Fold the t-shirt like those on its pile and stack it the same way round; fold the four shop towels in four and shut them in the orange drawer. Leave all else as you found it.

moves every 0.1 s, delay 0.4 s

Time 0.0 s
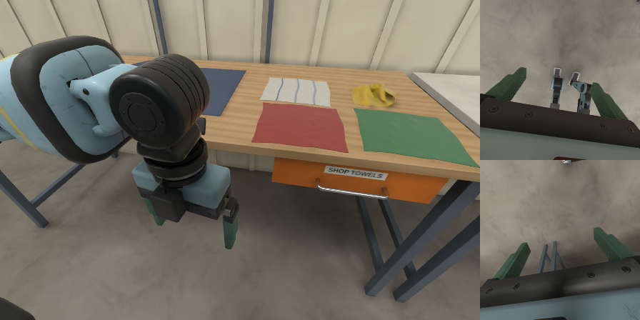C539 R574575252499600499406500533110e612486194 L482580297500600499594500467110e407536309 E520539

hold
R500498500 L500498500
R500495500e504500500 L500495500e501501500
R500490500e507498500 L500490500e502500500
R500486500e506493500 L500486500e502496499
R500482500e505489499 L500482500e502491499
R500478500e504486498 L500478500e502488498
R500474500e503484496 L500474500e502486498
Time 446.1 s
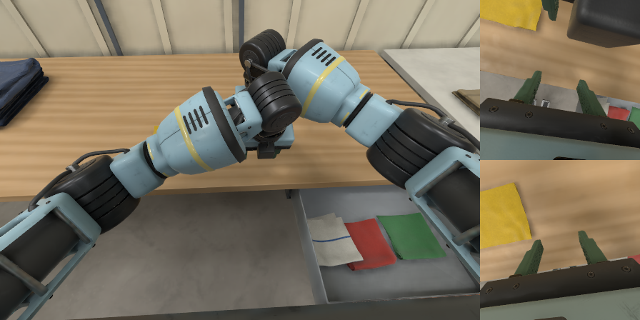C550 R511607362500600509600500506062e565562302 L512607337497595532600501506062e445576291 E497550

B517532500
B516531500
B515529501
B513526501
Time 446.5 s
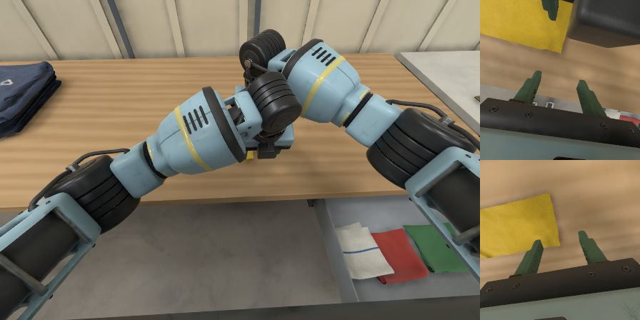C550 R511607362500600509600500506062e565562302 L512607337497595532600501506062e445576291 E497550

B512524500
B511522500
B510520500
B509517500
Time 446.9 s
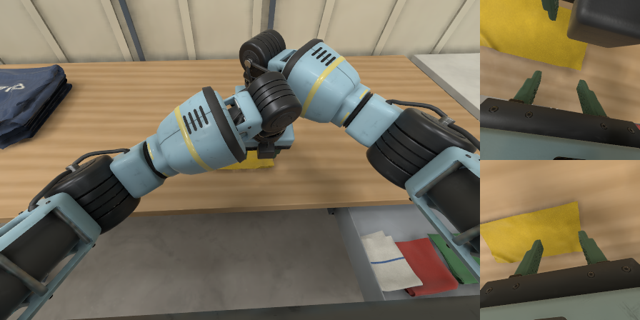C550 R511607362500600509600500506062e565562302 L512607337498595532600501506062e445576291 E497550

B508515500
B506512500
B505509500
B503507500
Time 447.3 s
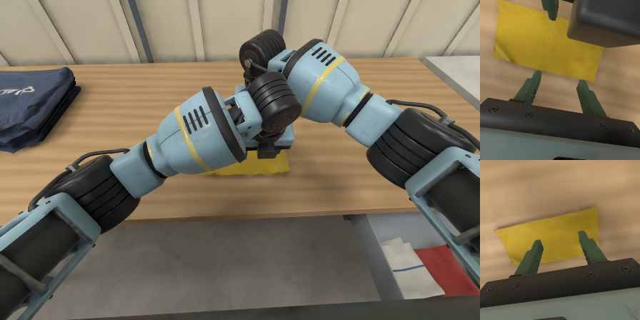C550 R511607362500600509600500506062e565562302 L512607337498595532600501506062e445576291 E497550

B502504500
hold
hold
R501506500 L500506502
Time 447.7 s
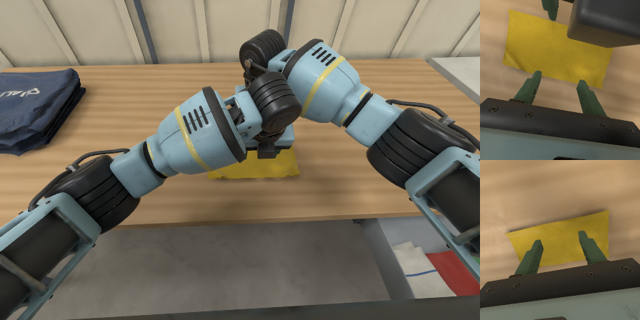C550 R511607362500600509600500506062e565562302 L512607337498595532600501506062e446576291 E497550

R500513499 L499512504
R499521499 L498520506501500500500
R499525500501501500500 L499525506
R500528500 L500528504501501499500
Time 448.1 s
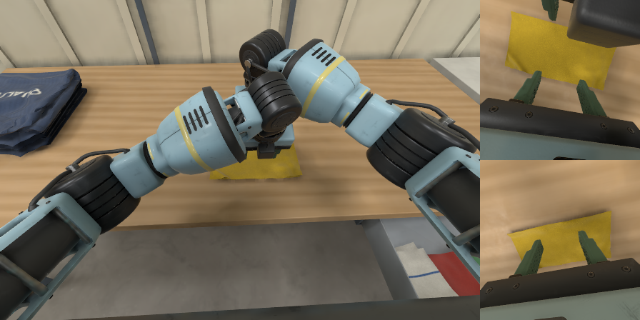C550 R511607362500600509600500506062e565562302 L512607337497595532600501506062e445576291 E497550

R500527500 L500527502
R500521500 L499522500
R500515500 L499515500
R500508500 L500508500
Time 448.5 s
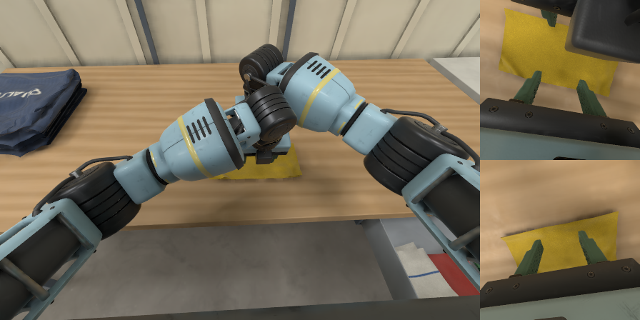C550 R510615361499600510600500506062e565566301 L512615339497595533600501506062e445579289 E497550

hold
hold
hold
hold
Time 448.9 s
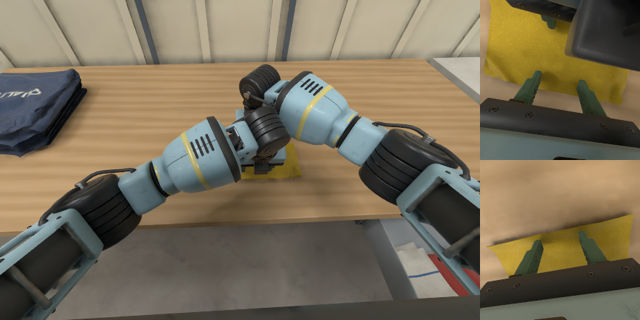C550 R511624361500600510600500505062e564570300 L512624340499594533600500505062e444583287 E497550

R500501500 L500501500
R500503500 L500503500
R500504500 L500504500
R500504500 L500504500
R500504500 L500504500
R500504500 L500504500
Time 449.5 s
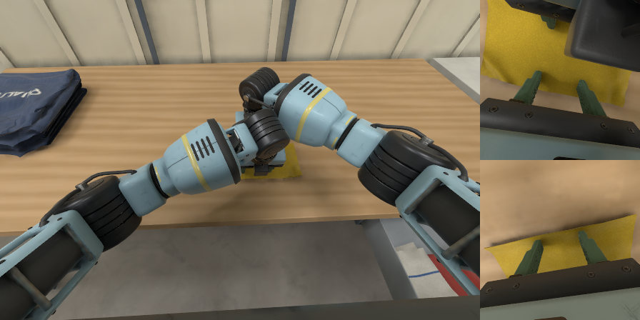C550 R510625361499600510600500505062e564570300 L512625340499594533600500505062e444584287 E497550

R500503500 L500504500
R500505500 L500505500
hold
hold
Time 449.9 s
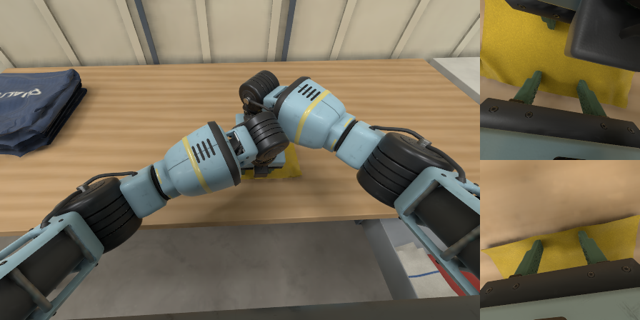C550 R510627361499599510600500505062e563571300 L512627340499594533600500505062e444584287 E497550

hold
L500504500
hold
hold
R500505500500500499493 L500504500499500500492
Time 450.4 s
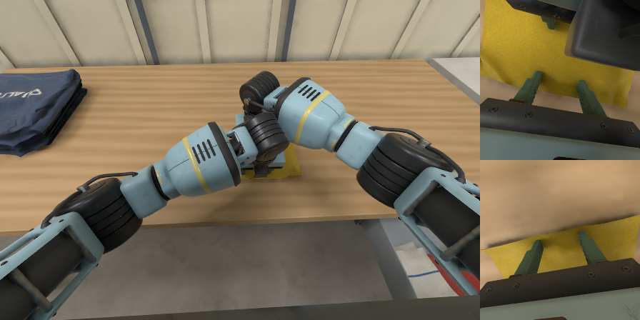C550 R510627362499599510600501505061e563571300 L512627340499594534600500505062e445585287 E497550

hold
R501504500
hold
R502504500500500499495 L500504500500500500495
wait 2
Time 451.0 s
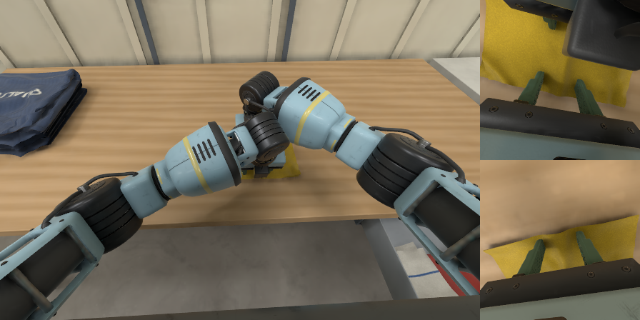C550 R510627362499599510600501506055e563572300 L512627340499594533600500505054e445585287 E497550

R502505500
R502505500499500499493 L499504501499500500494
hold
hold
hold
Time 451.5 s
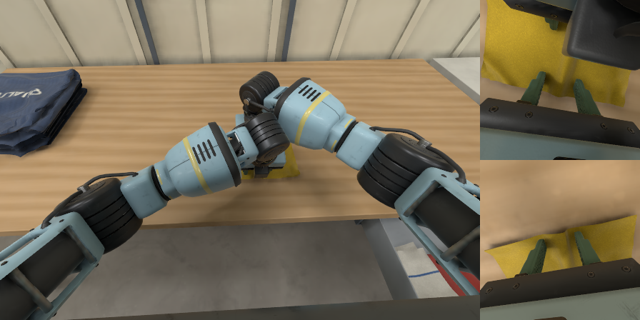C550 R510627362499599511600501506050e564572300 L512627340499594534600500505049e445585287 E497550

R502504500500500499495 L500505500500499500494
hold
R501505501 L499504500
hold
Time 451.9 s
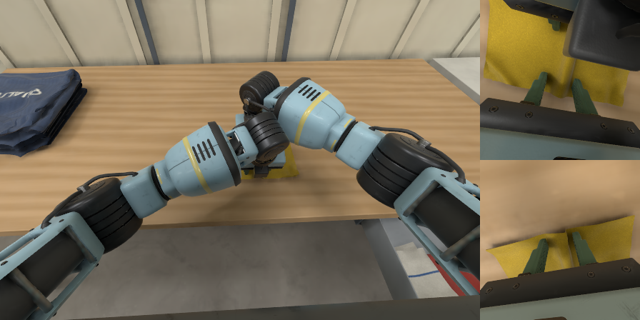C550 R510627362499599510600501506043e563572300 L512627340499594533600500505044e445585287 E497550

R502505500500501499494 L500505501499500500495
hold
R502504501
L499504500
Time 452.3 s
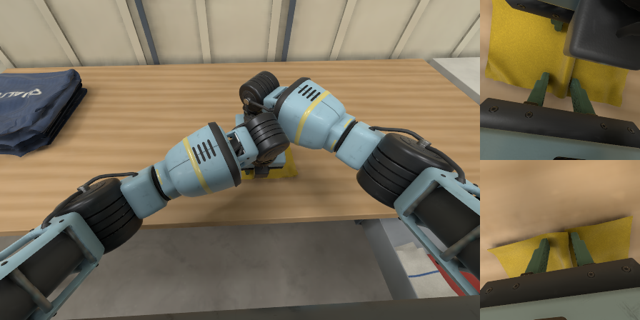C550 R510627362499599510600501506038e563572300 L512627340499594534600500506038e445585287 E497550

R501505500500500499494 L499504500500500500493
hold
hold
L500505501
R502505500499500500494 L500505501499500501495
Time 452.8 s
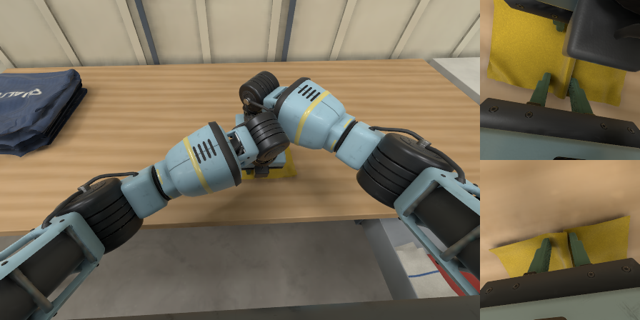C550 R510627362499599510600501505032e563572300 L512627340499594534600500506033e445585287 E497550

hold
hold
R502504501500500499500
R502505501500500499494 L499504500500500500494
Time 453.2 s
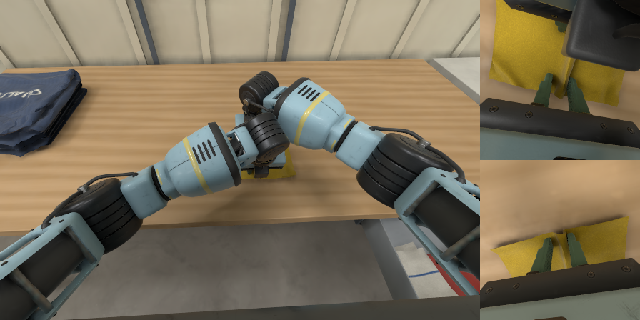C550 R510627362499599511600500505021e564572300 L512627340498594534600500506022e445585287 E497550

hold
L499505500
L499505500499500500500
R501504500500500499494 L499505500499500500494
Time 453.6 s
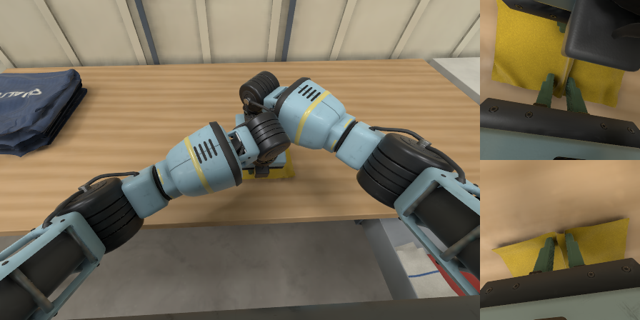C550 R510627362499599510600501505016e564572300 L512627340498594534600500505016e445584287 E497550

hold
hold
R501505500
R501505500499500500497 L499505500499500500496
hold
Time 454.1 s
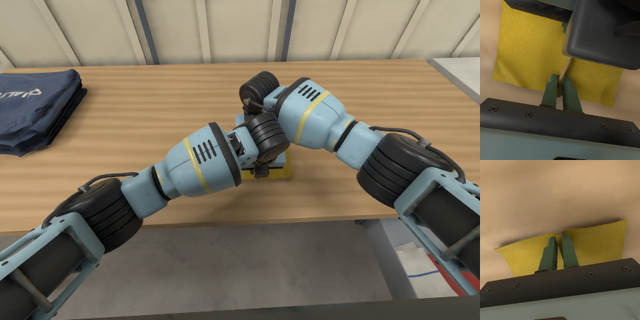C550 R510627362499599510600500505010e563571300 L512627340498594534600500505011e445585287 E497550

R501504501 L499505500499500501503
hold
R501504501500500499495 L499504500499500500495
hold
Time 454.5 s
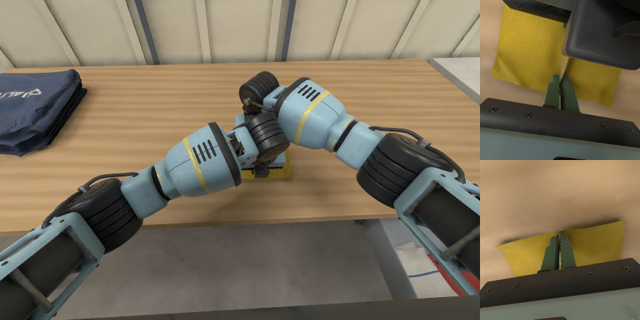C550 R510627361499600510600501506005e563571300 L512627340499594534600499505005e445585287 E497550

L499505500
hold
hold
R501505501
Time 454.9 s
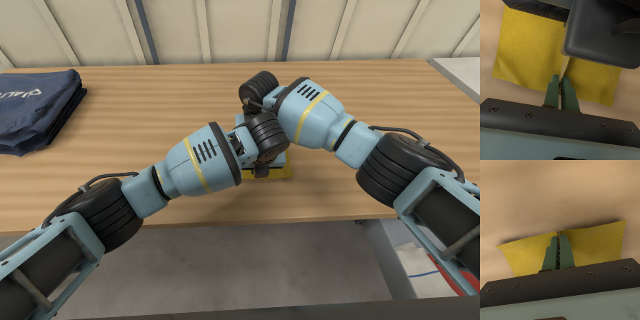C550 R510627361499600510600500506003e563571300 L512627340499594534600500505004e445585287 E497550

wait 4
R502500501500501500500 L498501500500499501500
R503495500 L497496500
R502486501 L498488500
R501479500 L499481499501500500500
R501478499 L500478499
R501479499500501500500 L500478499501501500500
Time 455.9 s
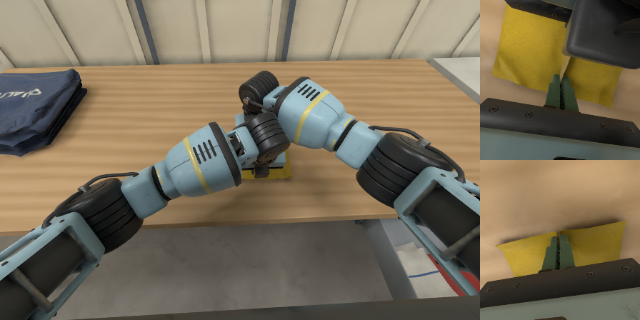C550 R511627361499600510600500505003e563571300 L512627340498594534600500506004e445585287 E497550

R500479499 L500478499
R500479499500501500500 L499479499500501500500
R500478499500501500500 L500479498500501500500
R500479498500502500500 L500479497500502500500
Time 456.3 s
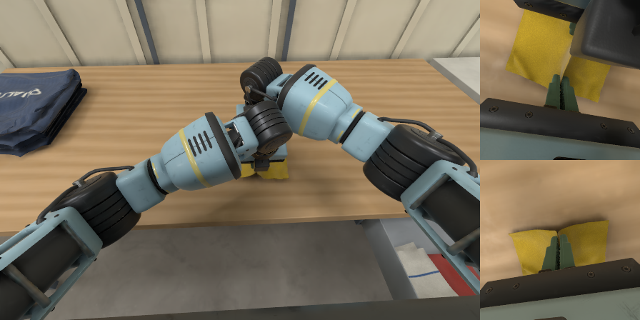C550 R511618361500599510600500505003e565568301 L511618340498594535600500506003e444582288 E497550

R501479497500503500500 L499479497500503500500
R502479497500505500500 L498478497499504500500e496488505
R503479496500507500500 L498479496499507500500e494488505
R503480496500509500500 L497481496499509500500e493490504
